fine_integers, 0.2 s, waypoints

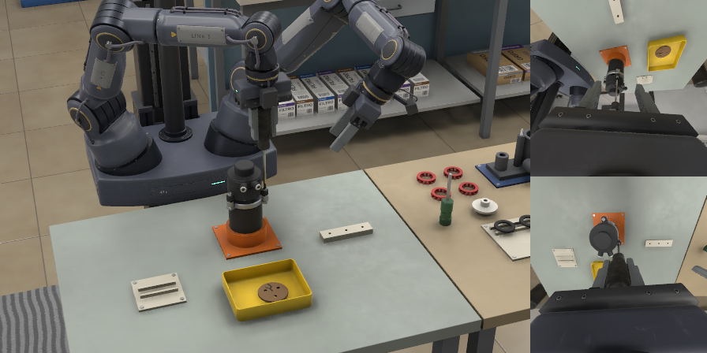R 432 106 282, 0 0 -100, -6 100 0, 29. L 486 250 269, -20 -54 -82, 94 -34 0, 61. Base. Camera 1968 -352 1146, -82 24 -52, 30 95 -2
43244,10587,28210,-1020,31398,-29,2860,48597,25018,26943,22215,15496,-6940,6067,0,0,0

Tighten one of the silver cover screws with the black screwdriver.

43316,10644,27945,6071,30834,-47,1860,48610,25030,26949,22214,15497,-6937,6067,-12,0,0
